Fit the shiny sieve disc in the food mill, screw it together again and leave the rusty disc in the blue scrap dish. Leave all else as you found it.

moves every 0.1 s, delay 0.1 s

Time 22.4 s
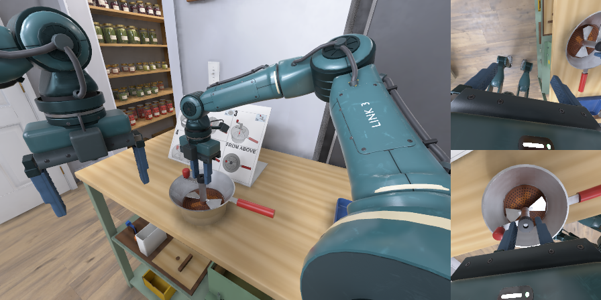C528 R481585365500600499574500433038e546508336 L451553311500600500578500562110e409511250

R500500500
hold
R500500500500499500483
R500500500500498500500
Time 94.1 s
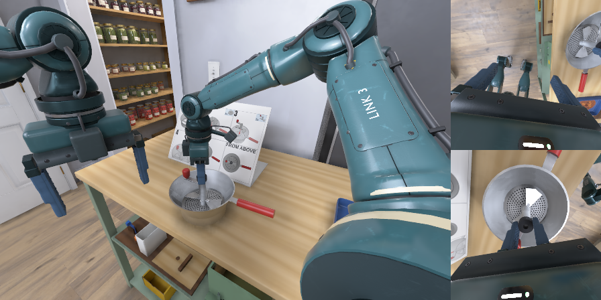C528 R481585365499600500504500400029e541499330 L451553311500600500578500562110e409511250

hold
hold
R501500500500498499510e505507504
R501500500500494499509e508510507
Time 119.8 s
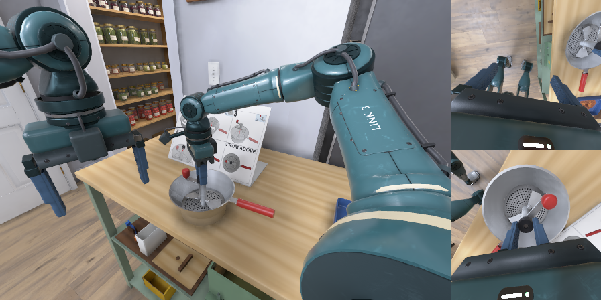C528 R481585366500600500471499596028e548511337 L451553311500600500578500562110e408511251

R501508500500550499500
R501508500500549499500
R501507500500550499500
R501507500500549499500
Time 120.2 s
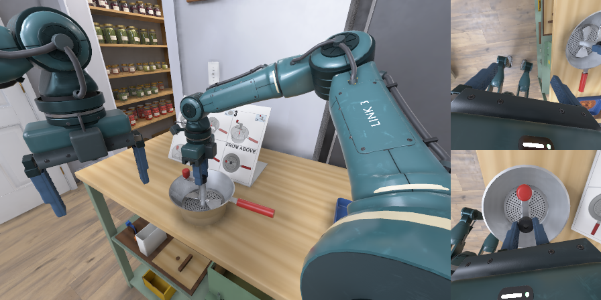C528 R481585366500600501540500592028e545507336 L451553311500600500578500562110e408511251

R501508500500549499500
R501508500500549499500
R501508500500549499500
R501507500500549499500
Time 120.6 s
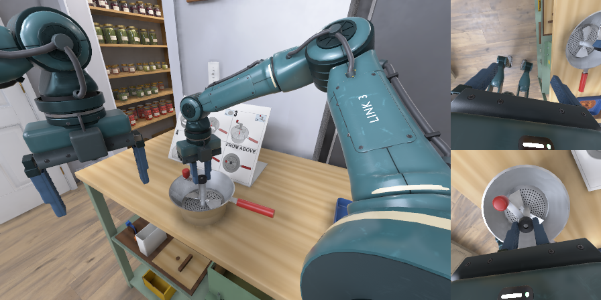C528 R481585366500600501590500543028e543503333 L451553311500600500578500562110e408511251

R501508500500549499500
R501508500500549499500
R501507500500549499500
R501508500500546499500
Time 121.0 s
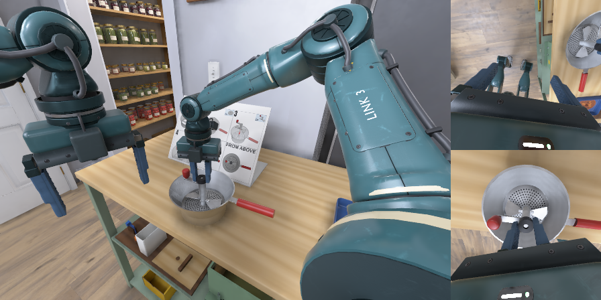C528 R481585366500600501597500475028e540500331 L451553311500600500578500562110e408511251

R501507500500543499500
R501507500500537499500
R501508500500530500500
R501507500500523500500
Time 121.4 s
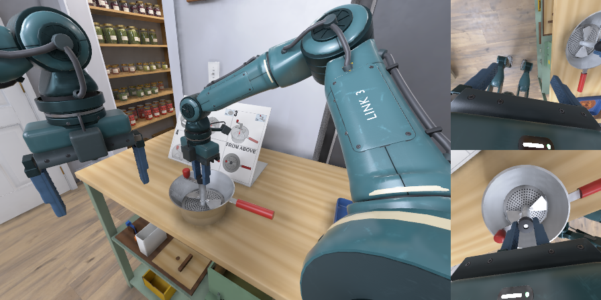C528 R481586366500600501569501428029e540500331 L451553311500600500578500562110e408511250

R501506500499517500500
R501506500499510499500
hold
hold
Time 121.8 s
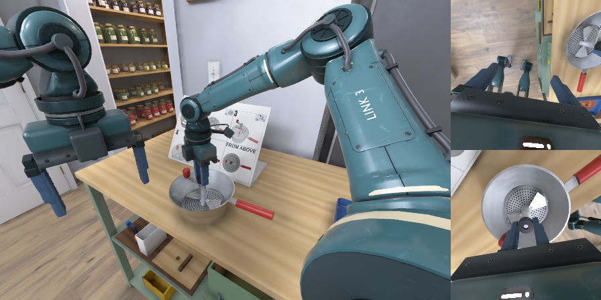C528 R481586366500600501554501416029e540500331 L451553311500600500578500562110e408511250

R501506500499502500500
R501506500499508500500
R501507500499514499500
R501508500500515499500
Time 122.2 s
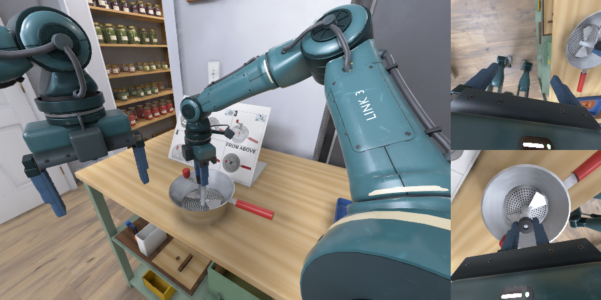C528 R481586366500600500548501412029e540500331 L451553311500600500578500562110e408511250

R501508500500513499500
R502507500499508500500
hold
hold
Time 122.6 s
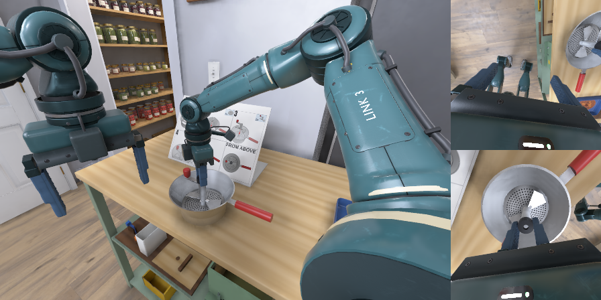C528 R481586366500600501537501407028e540500331 L451553311500600500578500562110e408511250

R502504500499501499527e503506504
R501499500498500499500e505507504
R500488500e508505503
R500479499e510502501
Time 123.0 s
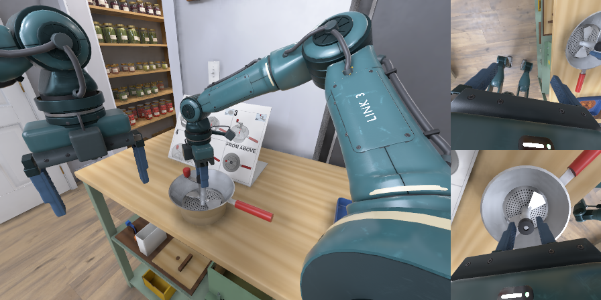C528 R481586365501600499537499407047e541502332 L451553311500600500578500563110e408510250

R500471500500500500500e512502501
R500465499e513503501
R503463495e516503501
R505466490e515500498
